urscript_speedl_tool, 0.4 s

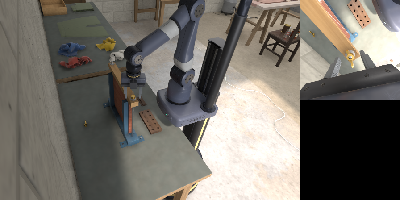R -39 663 770, 0 100 0, 100 0 7, 58. Base. Camera 1789, 5 67 75, 100 -7 0

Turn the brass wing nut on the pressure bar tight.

speedl(in_tool([-0.031, -0.011, -0.015, 0.00, 0.00, -0.14]), a=5)
rq_move(121)
set_base([0.000, 0.000, 0.000])
